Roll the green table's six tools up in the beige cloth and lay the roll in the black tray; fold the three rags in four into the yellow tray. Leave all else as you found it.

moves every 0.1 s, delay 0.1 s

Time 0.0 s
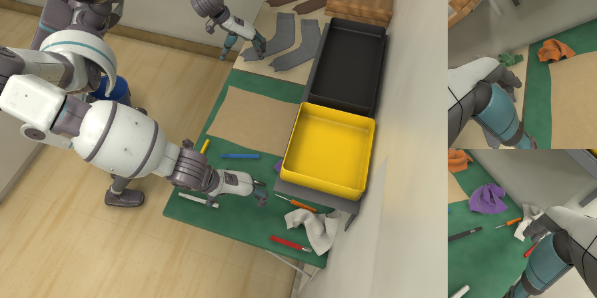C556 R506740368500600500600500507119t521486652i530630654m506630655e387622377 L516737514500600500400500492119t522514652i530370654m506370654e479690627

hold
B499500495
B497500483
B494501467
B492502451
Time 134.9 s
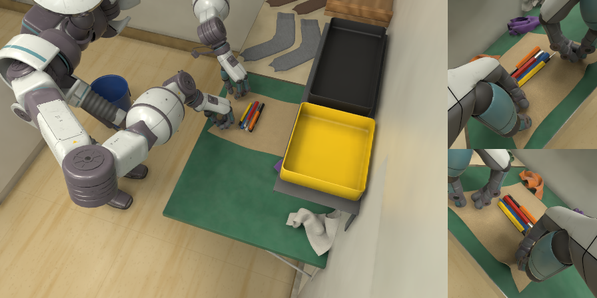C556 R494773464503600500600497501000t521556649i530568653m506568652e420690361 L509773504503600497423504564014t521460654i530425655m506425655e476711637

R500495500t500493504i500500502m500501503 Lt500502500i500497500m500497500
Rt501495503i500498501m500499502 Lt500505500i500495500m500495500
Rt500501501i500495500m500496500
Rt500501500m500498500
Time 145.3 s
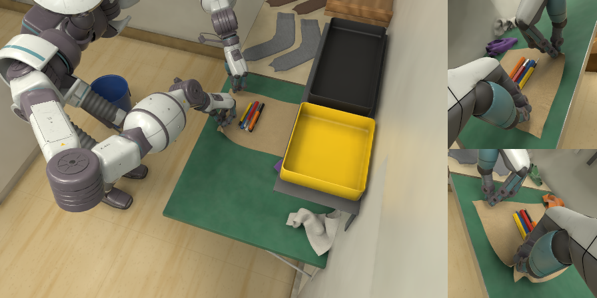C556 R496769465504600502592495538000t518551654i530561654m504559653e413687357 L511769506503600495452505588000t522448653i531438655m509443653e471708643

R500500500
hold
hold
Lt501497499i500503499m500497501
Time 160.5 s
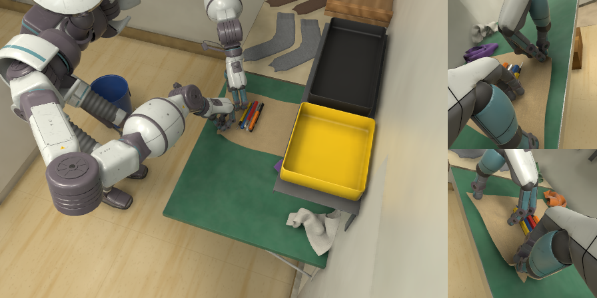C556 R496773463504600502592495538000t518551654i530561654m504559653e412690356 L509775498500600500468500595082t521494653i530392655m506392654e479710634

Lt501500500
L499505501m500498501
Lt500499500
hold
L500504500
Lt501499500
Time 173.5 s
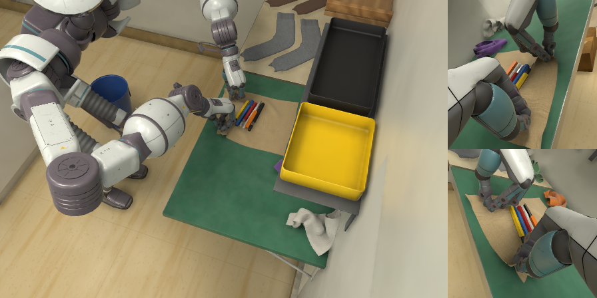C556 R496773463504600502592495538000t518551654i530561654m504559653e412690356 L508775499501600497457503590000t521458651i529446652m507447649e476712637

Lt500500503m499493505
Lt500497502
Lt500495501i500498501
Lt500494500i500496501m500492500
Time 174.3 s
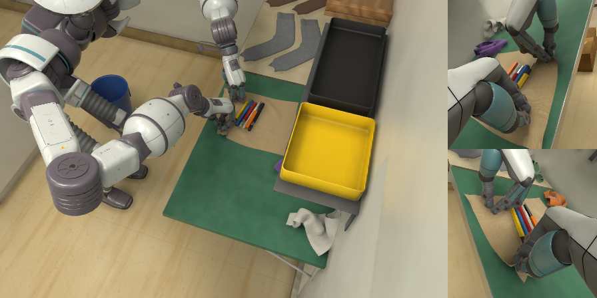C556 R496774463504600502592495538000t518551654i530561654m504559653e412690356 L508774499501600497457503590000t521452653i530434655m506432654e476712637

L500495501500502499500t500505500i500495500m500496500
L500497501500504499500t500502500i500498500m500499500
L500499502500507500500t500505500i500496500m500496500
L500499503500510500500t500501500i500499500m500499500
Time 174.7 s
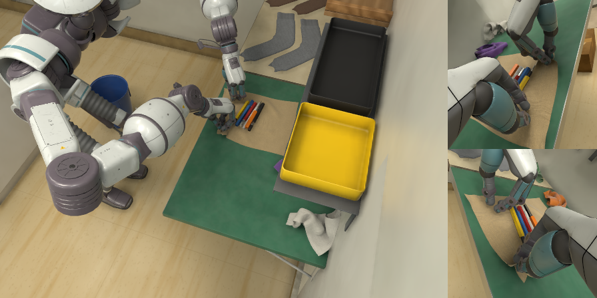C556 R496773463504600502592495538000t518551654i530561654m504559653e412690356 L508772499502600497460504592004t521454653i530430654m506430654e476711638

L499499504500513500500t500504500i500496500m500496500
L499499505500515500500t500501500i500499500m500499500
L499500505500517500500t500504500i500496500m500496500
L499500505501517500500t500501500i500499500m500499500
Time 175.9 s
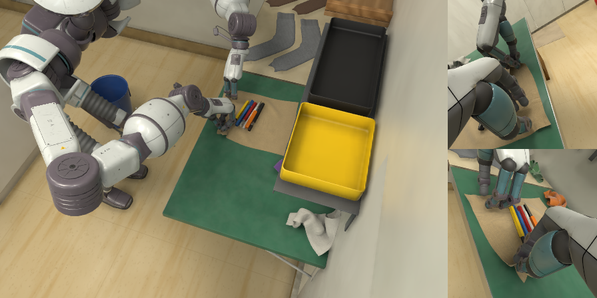C556 R496773463504600502592495538000t518551654i530561654m504559653e412690356 L506772504500600497517503599022t521463653i530421655m506421654e477711637

L500504500500500500500t501504500i500496500m500496500
L500505500t500501500i500499500m500499500
L500505500t500504500i500496500m500496500
L500503500t500507500i500493500m500493500
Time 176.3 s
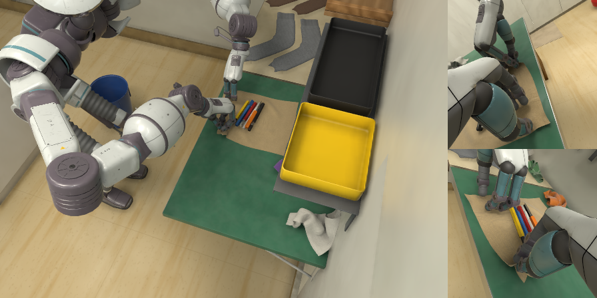C556 R496773463504600502592495538000t518551654i530561654m504559653e412690356 L506774504500600497517503599028t521466653i530418655m506418654e477712637

L500502500t500510500i500490500m500490500
Lt500511500i500489500m500489500
Lt500512500i500489500m500489500
Lt500510500i500490500m500490500
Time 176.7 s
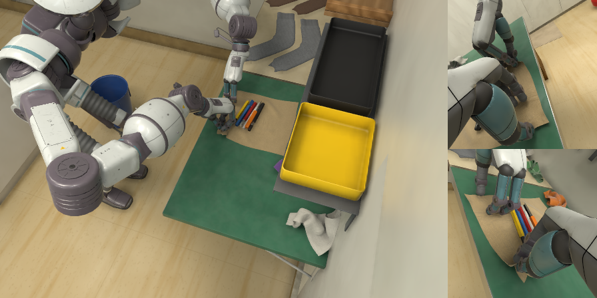C556 R496773463504600502592495538000t518551654i530561654m504559653e412690356 L506774504500600497517503599050t521477653i530407655m506407654e477712637

Lm500494500
hold
hold
hold
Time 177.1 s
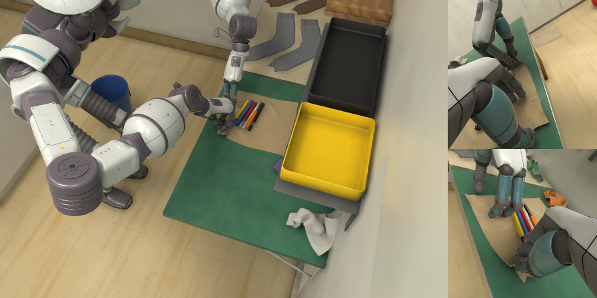C556 R496773463504600502592495538000t518551654i530561654m504559653e412690356 L506774504500600497517503599065t521485653i530399655m506399654e477712637

L500501500i500501500
L500502500t500501500i499500500m500499500
L500503500
L500503500i500499500
L500503500t500501500
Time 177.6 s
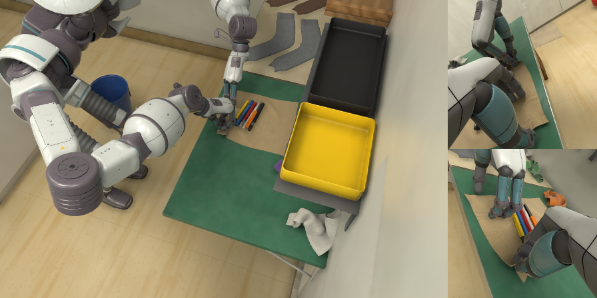C556 R496773463504600502592495538000t518551654i530561654m504559653e412690356 L506775504500600497517503599066t521485653i529399655m506398654e477712637

hold
L500502500
hold
Lt501501500
hold
Lt501502500
Lt500499500i500501500m500501500
Lt500495500i500505500m500504500
Lm500505500
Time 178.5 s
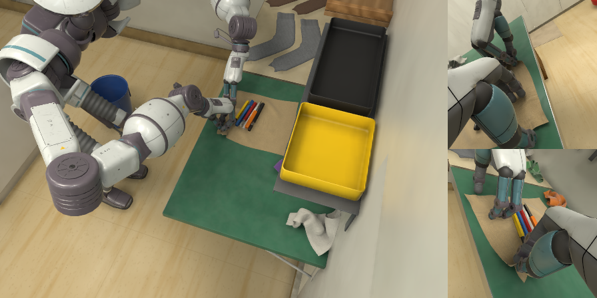C556 R496773463504600502592495538000t518551654i530561654m504559653e412690356 L506775504500600498517502599067t521486653i530399655m506399654e477712636

Li500505500m500505500
Lt500495500i500505500m500505500
Li500505500m500505500
Lt500495500i500505500m500505500
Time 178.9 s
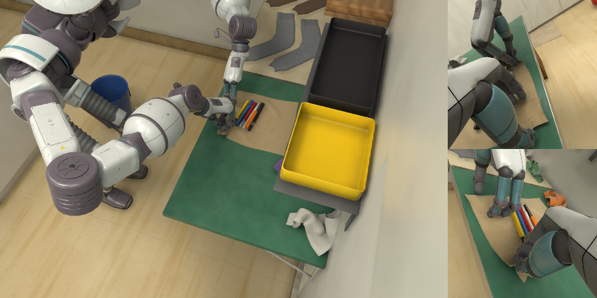C556 R496773463504600502592495538000t518551654i530561654m504559653e412690356 L506775504500600498517502599059t521484653i530405655m506405654e477712637

Li500505500m500505500
Lt500494500i500505500m500505500
Li500505500m500505500
Lt500494500i500505500m500505500
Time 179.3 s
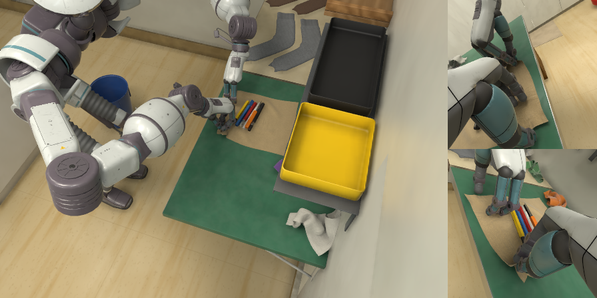C556 R496773463504600502592495538000t518551654i530561654m504559653e412690356 L506775504500600498517502599052t521484653i530411655m506411654e477712637

Lt500493500i500505500m500505500
Li500505500m500505500
Lt500493500i500505500m500505500
Lt500493500i500505500m500505500
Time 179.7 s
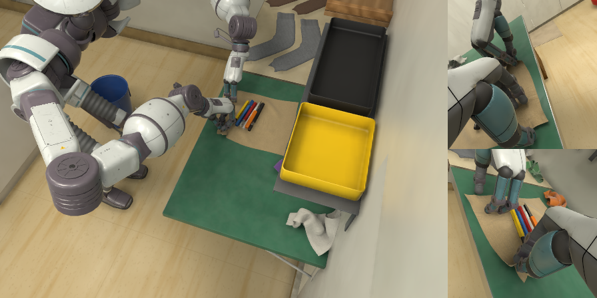C556 R496773463504600502592495538000t518551654i530561654m504559653e412690356 L506775504500600498517502599044t521482653i530417655m506417654e477712636

Lt500492500i500505500m500505500
Lt500492500i500505500m500505500
L500502499t500491500i500505500m500505500
Lt501490499i500505500m500505500
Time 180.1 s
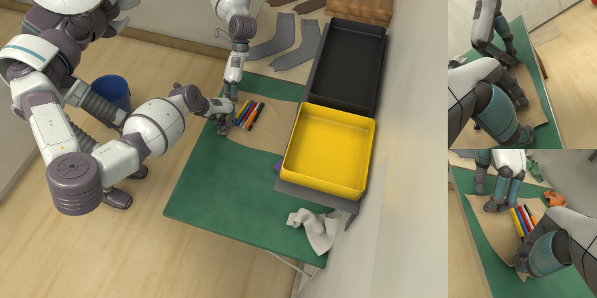C556 R496773463504600502592495538000t518551654i530561654m504559653e412690356 L506775505500600498517502599035t521479654i530423655m506423654e477712636

Lt501490499i500505500m500505500
Lt500490499i500505500m500505500
L500501500t500492500i500506500m500505500
Lt500492500i500506500m500505500
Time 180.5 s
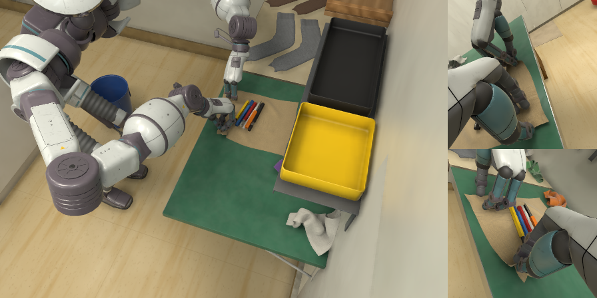C556 R496773463504600502592495538000t518551654i530561654m504559653e412690356 L506775504500600498517502599022t521471653i530429655m506429655e477712636

Lt500493500i500506500m500505500
Lt500492500i500506500m500505500
Lt500491499i500506499m500505500
Lt500491499m500505500
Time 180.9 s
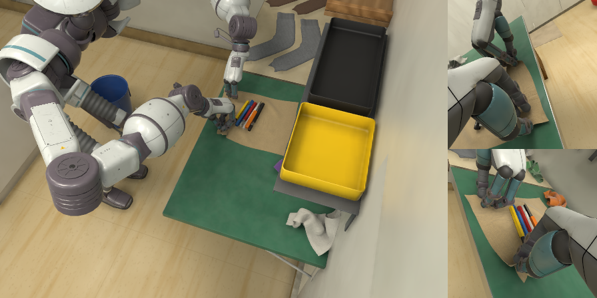C556 R496773463504600502592495538000t518551654i530561654m504559653e412690356 L506775504500600498517502599009t521465654i530436655m506435655e477712637

Lt500491499
L500502499
Lt500494500
Lt500493500
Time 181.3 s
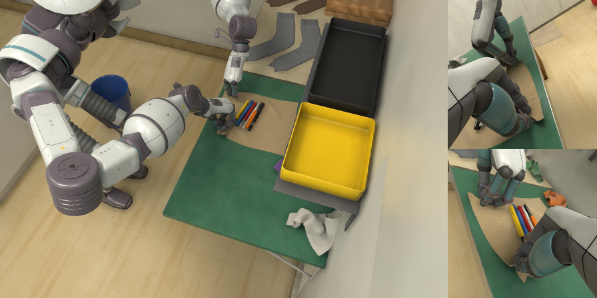C556 R496773463504600502592495538000t518551654i530561654m504559653e412690356 L506775504500600497517503599000t521458654i530439654m506439655e477712637

Lt500492500
Lt500491499
L500502499t500490499
Lt501491499
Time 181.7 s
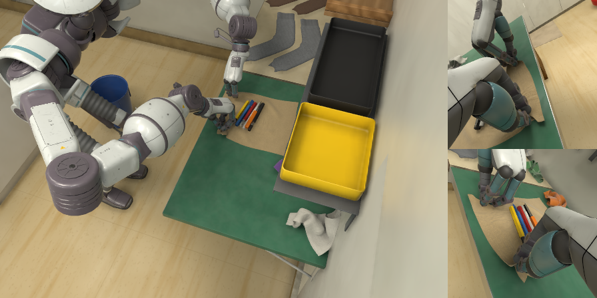C556 R496773463504600502592495538000t518551654i530561654m504559653e412690356 L506775504500600498517502599000t521454655i530439654m506440655e477712637

Lt502485495i499507497m500504498
Lt503471489i499517493m501508496
L500501500t505461481i498525488m501512493
L500501500t506463482
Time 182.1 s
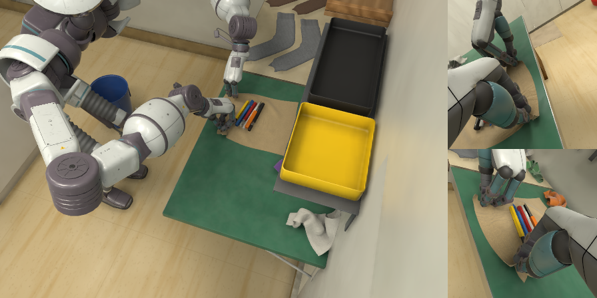C556 R496773463504600502592495538000t518551654i530561654m504559653e412690356 L506775504500600497517503599000t520446653i534441654m505441654e477713637

Li494521489
L500501500i496522489
hold
L500502500t508468484
hold
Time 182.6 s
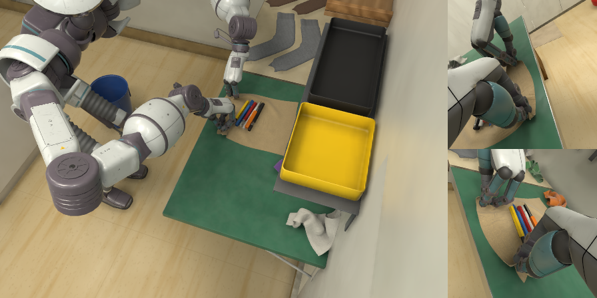C556 R496773463504600502592495538000t518551654i530561654m504559653e412690356 L506775504500600497517503599000t518445652i531440654m504442654e477713637

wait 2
R500499500 L501500500
R501498500 L502498500
R501496500 L503494499
R501494500 L504489499
R501492499 L505487499
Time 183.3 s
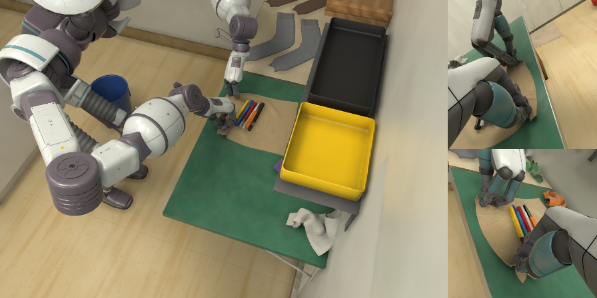C556 R496772463504600502592495538000t518551654i530561654m504559653e412689356 L507774504500600497517503599000t518445652i531440654m504442654e477712636

R502492499 L505487500
R502493499 L505488499
R502494499 L506489499
R504494498 L508490498500499500500t503504501i499496500m502494501
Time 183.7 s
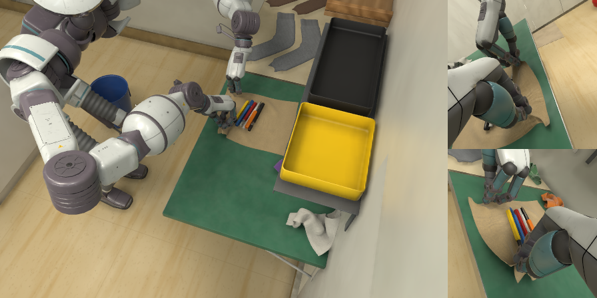C556 R497769463504600502592495538000t518551654i530561654m504559653e412688356 L509768504500600497517503599000t518445652i531440654m504442654e478711636

R506493498 L510491498501498500500
R508493498500500501500 L512491497501496500500t503503501i499497500e505493494
R510493497499500502500e504489505 L514491496501495500500t503492498i499506498m501501499e505492494
R512493496499500502500e504489504 L515492495501494500500t503487495i499510496m500503498
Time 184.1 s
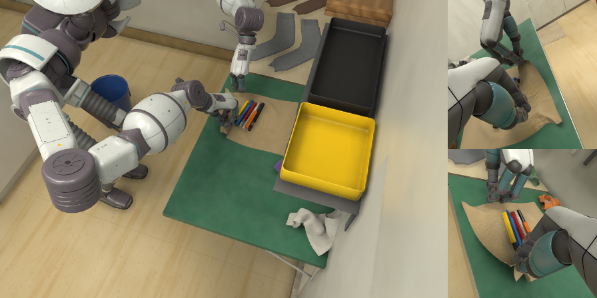C556 R499766462503600502592496538000t518551654i530561654m504559653e413685357 L514765503500600498513502599000t519446652i530435655m506437654e480709634

R513493496e505490506 L515493496501493500500t502495498i500505498m500501500
R511495497499500501500e504495503 L514494496501493500500t502501499i500501499m499499500
R510496497499500502500e505496504 L512495496501494500500t502503500i500499500m500498501
R508496497e503496503 L510495497500495500500t501502500i501500500
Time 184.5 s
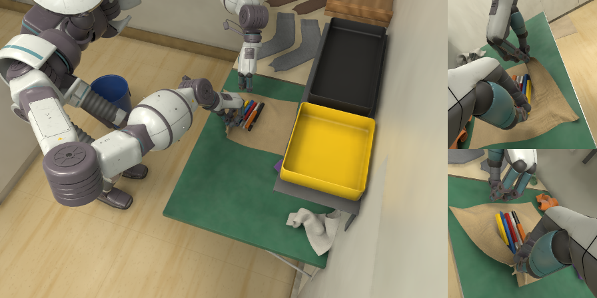C556 R504764461501600500592499538000t518551654i530561654m504559654e415682359 L520762501499600500503500600000t519446652i531435654m505437654e481706631

R505498498 L506498499500497500500t501500500i500501500m500498501
R502498499 L503498499i500501500
R501499500
L500500500
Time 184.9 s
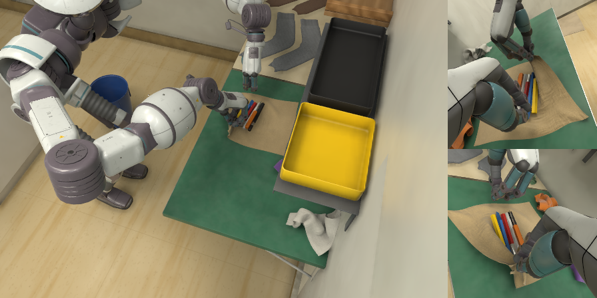C556 R506763460500600500592500538000t518551654i530561654m504559654e415681359 L522761500500600500500500600000t519448652i531435655m505435655e482707630

Lm500501500
L500500500500499500500
hold
hold
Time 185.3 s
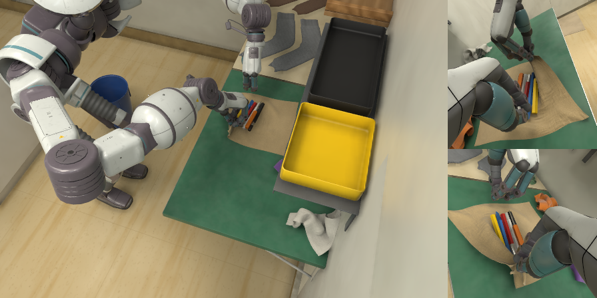C556 R506763460500600500592500538000t518551654i530561654m504559654e415682359 L522761500500600500499500600000t519448652i531435655m505436655e482707631

R501500500 L498500501499498499500t501500500i500500499
R502500500500500501500 L496500501498495499500t501502500i500498500m500499500
R504500500 L494500501498493499500t501508501i500493501m500494500
R505500500499500501500 L493500500497492499500t501506501i501495501m500496500
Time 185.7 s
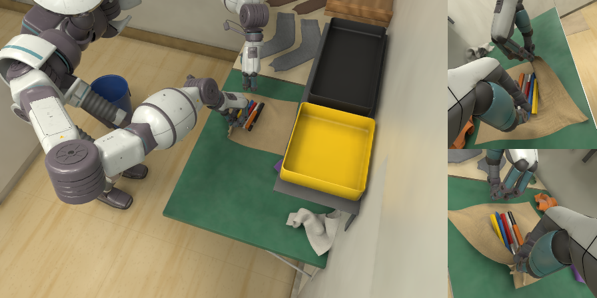C556 R506763460499600500592500538000t518551654i530561654m504559654e416681359 L521761501501600498494502600000t519449652i531434655m505435655e480707633

R507501499499500502500 L493500501496491498500t501507501i500494500m501494500
R508501499499500502500 L492501501496491498500t501503500i499498500m501498500
R509501499499500502500 L491501501496490498500t501505500i499496500m501495500
R510501499 L491501501496489498500t500502500i499499500m500498500
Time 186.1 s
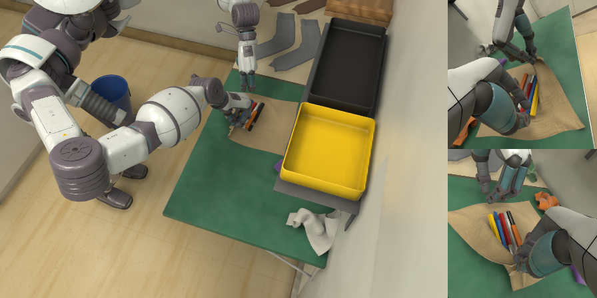C556 R509763459497600499592503538000t518551654i530561654m504559654e418681361 L518761501504600494482507598007t521456653i531428655m506430655e476707638

R510502499499500502500 L490501501496489498500t500504501i500496500m500495500
R510502499 L490501501496489498500t500501501i500498500m500498500
R509502499499500502500 L489501501495488498500t501504500i499496499m500495500
R509501499e507495507 L489501501495488498500t501500500i499500500m500499500
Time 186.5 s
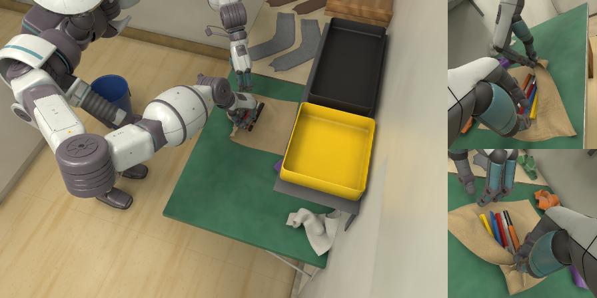C556 R513764459495600498592506538000t518551654i530561654m504559654e421681363 L514761501508599489466513593014t521459654i530425655m506425655e472708642

R507501500499500501500e507495506 L489501501495488498500t501504500i500497500m500496500e491501509
R506500500499500501500 L489500501495488498500t500501500i500499500m500499500
R505500499 L489500500495488497500t500504500i500495500m500495500
R503501499 L489502501496488498500t500501500i500499500m500499500
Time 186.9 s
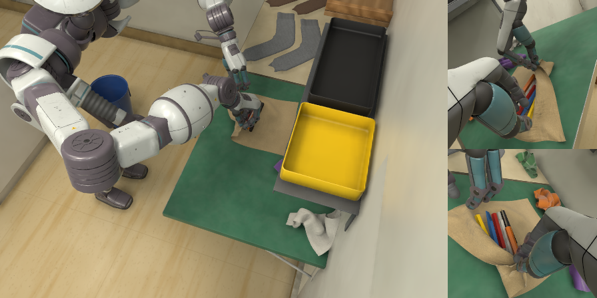C556 R516764459492600497592508538000t518551653i530561654m504559654e423680365 L510761501513598484451521584019t521462653i530422655m506422655e468709645

L490501500496488498500t500504500i500496500m500496500
L491501500496489498500t500501500i500499500m500499500
L491501500496490498500t500504500i500496500m500496500
L491501501496490498500t500501500i500499500m500499500
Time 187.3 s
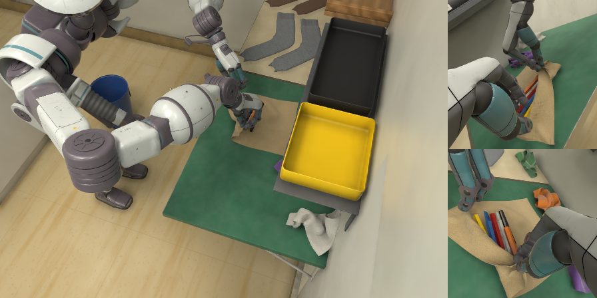C556 R517764459492600497592508538000t518551653i530561654m504559654e423680365 L506761501519596480438527574025t521465653i530419655m506419655e467712646

L492501501497491498500t500504500i500496500m500496500
L493501500497492498500t500501500i500499500m500499500
L495501500498494499500t500504500i500496500m500496500
L496501500498495500500t500506500i500494500m500494500
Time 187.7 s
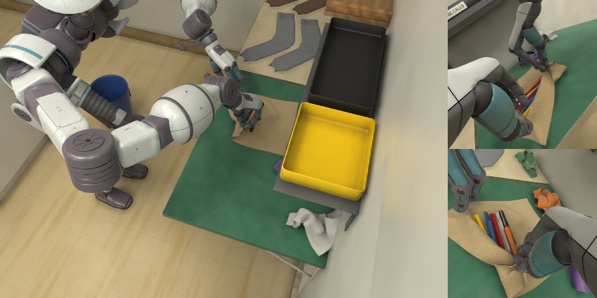C556 R517764459492600497592508538000t518551653i530561654m504559654e423680365 L503762501525595478430533564031t521468653i530416655m506416655e467715646

R500500500500500501500 Lt500510500i500491500m500491500
hold
hold
hold
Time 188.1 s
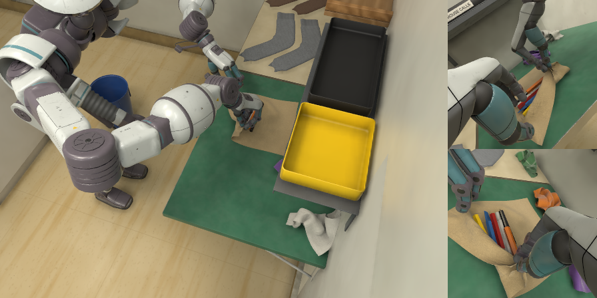C556 R517764459492600497592509538000t518551653i530561654m504559654e424680365 L503762501525594478428533561049t521476653i530408655m506407655e468716646

L500500500501502500500t501500500
L501500500501503500500
L502501500502506500500t500501500i500499500m500499500
L503502501503509501500t500501500
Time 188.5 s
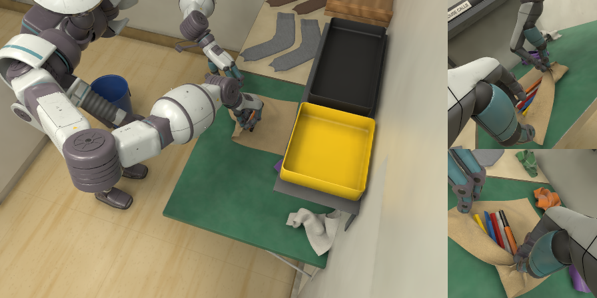C556 R517764459492600497592509538000t518551653i530561654m504559654e424680365 L503762501524594478430533564050t522477653i530407655m506407655e467715646

L503502501504512502500t500502500i500498500m500499500e496490505
L504502501504514503500t500501500i500499500m500499500
L505502501504515503500t500501500i500499500m500499500
L505503501505517503500t500501500
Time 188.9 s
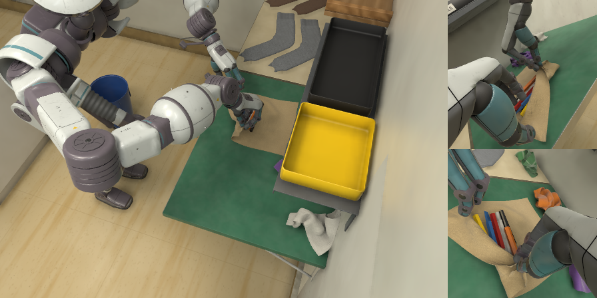C556 R517764459492600497592509538000t518551653i530561654m504559654e424680365 L504763501518596480442527577053t521479653i530405655m506405655e466711648

L505503501505518503500i500499500m500499500
L506503501505519503500t500501500
L506504501505519503500t500501500i500499500m500499500
L506504500506519502500t500501500i500499500
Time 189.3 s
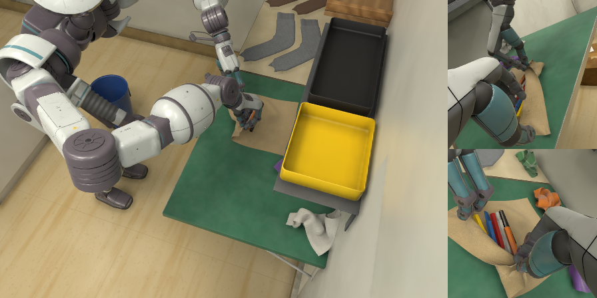C556 R517764459492600497592509538000t518551653i530561654m504559654e424680365 L506764502510598484463519591054t521479653i530405655m506404655e468709646

L505505500506518502500t500502500i500499500m500499500e512495489
L504505500506517503500e513494488
L504505500505515503500i500499500m500498500
L503504499504514502500i500499500m500499500
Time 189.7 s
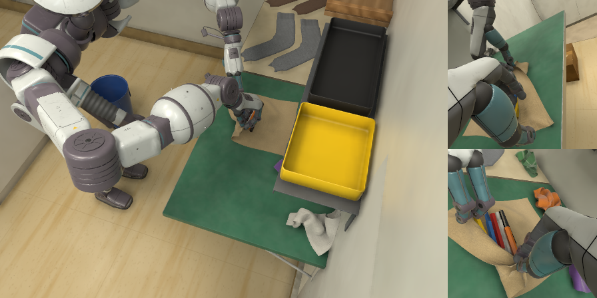C556 R517764459492600497592509538000t518551653i530561654m504559654e424680365 L508766503503599490487510599057t521481653i530404655m506404655e473707641

L502505500504512501500t500501500i500498500m500499500
L502505500504510501500
L501505500503507501500
L500505499502505501500
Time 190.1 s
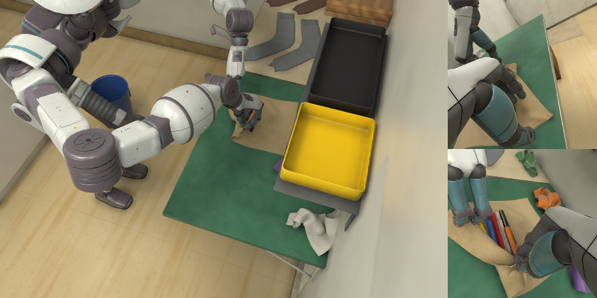C556 R517764459492600497592509538000t518551653i530561654m504559654e424680365 L508768503500600495503505600059t521482653i530402655m506402655e476708637

L500506499501504500500
L500507498501503500500
L499508498501503500500
L499507498501502500500
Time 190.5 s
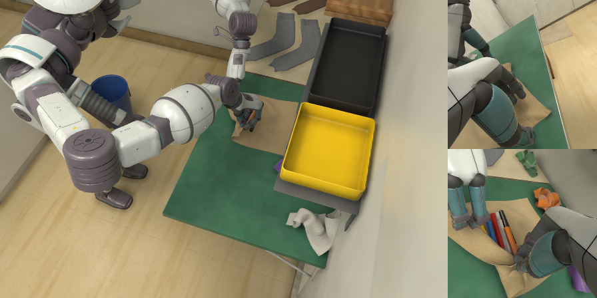C556 R517764459492600497592509538000t518551653i530561654m504559654e424680365 L508771502499600497509503600059t521482653i530402655m506402655e478709635

L500505499501502500500
L500503499
hold
hold
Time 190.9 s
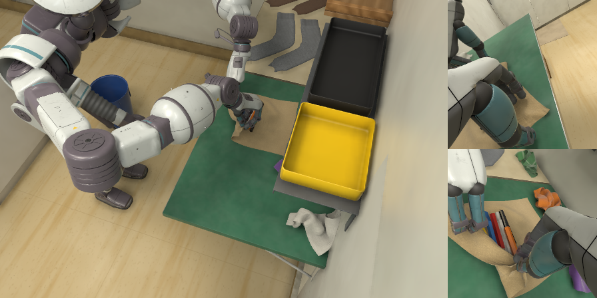C556 R517764459492600497592509538000t518551653i530561654m504559654e424680365 L508773502499600498511502599059t521482653i530402655m506402655e479710635

hold
L500502499
L501504498
L501506497
L501505497
